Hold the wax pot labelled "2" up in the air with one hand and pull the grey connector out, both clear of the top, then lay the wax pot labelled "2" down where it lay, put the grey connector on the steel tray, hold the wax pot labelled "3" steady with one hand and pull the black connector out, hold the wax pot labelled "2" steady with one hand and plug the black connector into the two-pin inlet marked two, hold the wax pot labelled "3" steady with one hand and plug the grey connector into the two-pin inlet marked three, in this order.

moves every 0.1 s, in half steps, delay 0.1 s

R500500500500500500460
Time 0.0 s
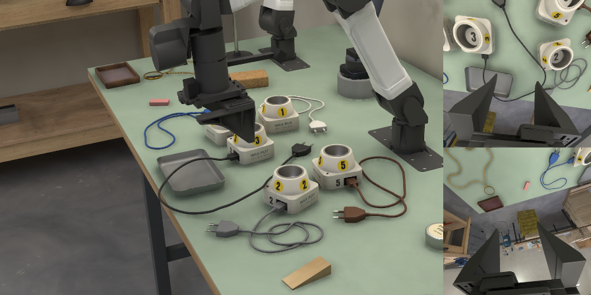C526 R477596681460587472536487407075 L500641548500600501533501406075

R514500484499502502460 L504496500498502508500
R535500461495506506462 L513492500498506519500
R553504437492510507500 L519488498496510529500
R560510422490512507500 L519486491494510537500
R554520411494512504500 L516490485493510539500
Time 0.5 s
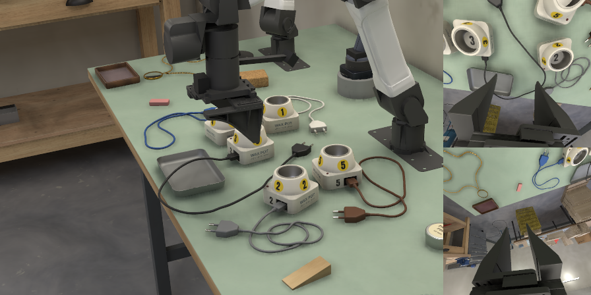C526 R485597672457585471533485407030 L502640548488599499529503404075

R548532401496512498500 L515494483494512537500
R540536393497512497500 L511498481494514537500
R535538391494512495500 L511498481494512537500
R533534390490512493500 L512498479493512539500
R529530390486512491500 L512500479491512538500
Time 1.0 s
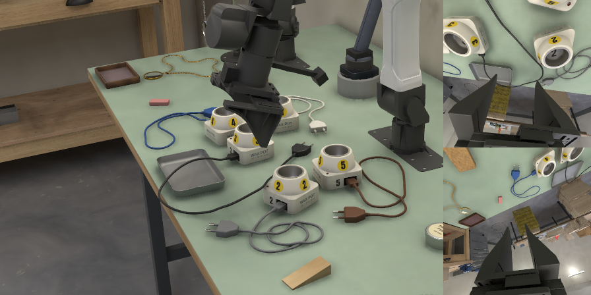C526 R496604648456585471524480405030 L506640543460592497519505402075

R527530389485510489500 L511500476491512538500
R528536387484508486500 L512500475492514536500
R527540385483508484500 L516502470492514536500
R523542383483508479500 L518506471492512536500
R517542382482508476500 L520510470492512536500
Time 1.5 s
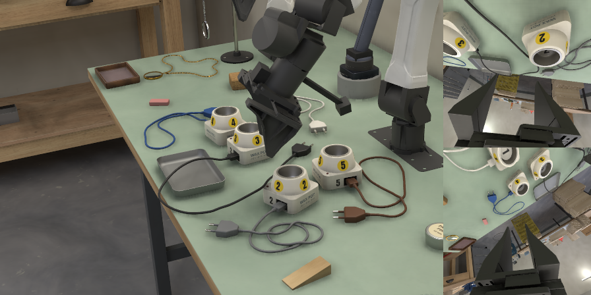C526 R503614624464587466512468406030 L510641537435576498507504400075

R511542384480508476500 L524512467490512537500
R507542389479510473500 L527512470491510533500
R501540388478510470500 L529514476491510529500
R496538388480508467500 L523514484493508521500
R490534392479506464500 L518514489493504515500
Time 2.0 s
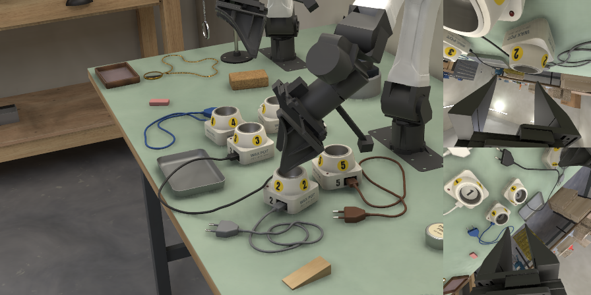C526 R506624598481588456497455411030 L516645530418558501498499400075

R484530405481504465500 L511508494495502511500
R480524420483502470500 L506502496
R477520435488500474500
R480516453490496478500
R485512471496496485500
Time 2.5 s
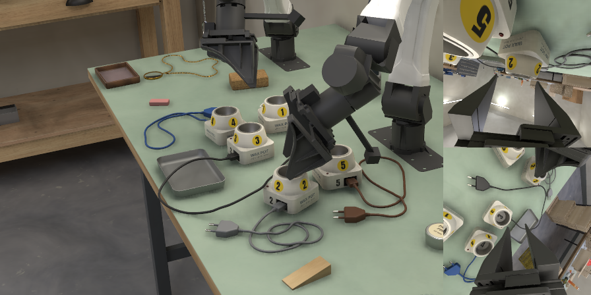C526 R503630580502584446484447417030 L518647530416554502497498400075

R489510486
R494508495500498496500
hold
hold
L499500497
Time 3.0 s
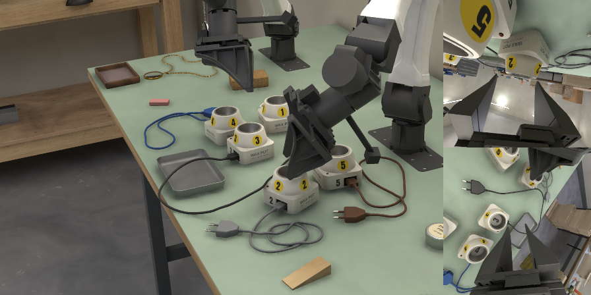C526 R502630577507583444482446418030 L518647530416554502497498400075

L506514496
L511528494496502505500
L510534498
L503530499499502502500
L500520500
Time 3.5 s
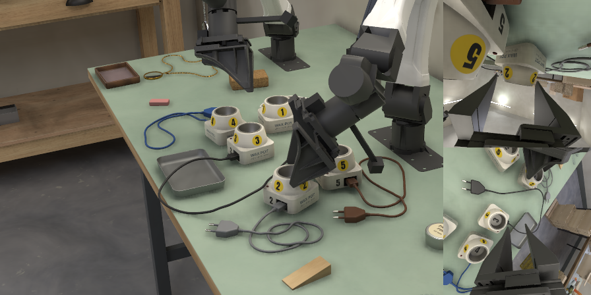C526 R502630577507583444482446418030 L520651529415553501496496400075

L500512500
hold
hold
L500506500500502500460
L500506500500502500460
L500504500500502500460
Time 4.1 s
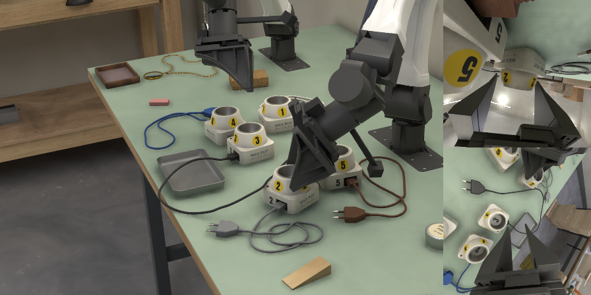C526 R502630577507583444482446418030 L520653529415553501496496400066

L501504503502502501490
L500500500501502503490
R496512498 L501482494496502505490
L500464487492502507500
R496512498 L504452482491502509500
R496514498501498498500 L504442482491504509500
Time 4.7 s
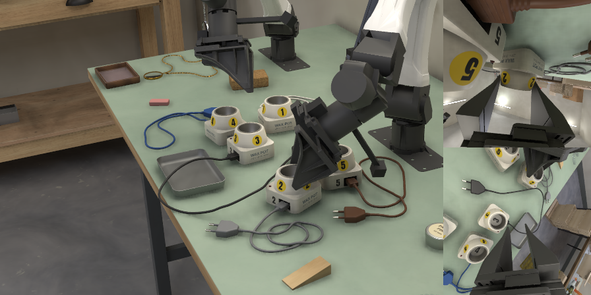C526 R502630577507583444482446418030 L521652528415553501497496400062

R498522495502494492500 L498424495489514510500
R502532490503492488500 L490408517487526509500
R509542489503492488500 L487406542487536509500
R516542494504494491500 L489416563488544508500
R511530496 L486430577490550507500
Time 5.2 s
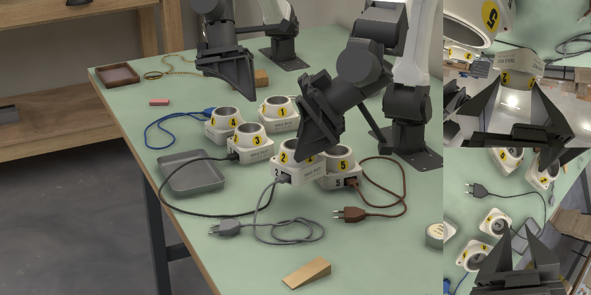C526 R504635576515583446482448416030 L523640533417554513481493402062

L486442579492550507500
L486454577495550506500
L486466577499550506500
L489470576500550504500
L490474575500548504500
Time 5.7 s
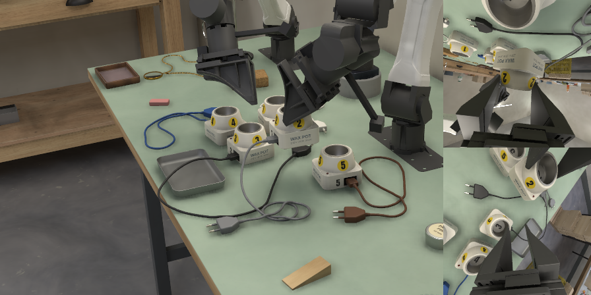C526 R504636576515583446482448416030 L523633552430557543444493417062

L491472573497546505500
L490476570497544505500
L489478561500538504500
L489480548502530505500
L491482529502520505500
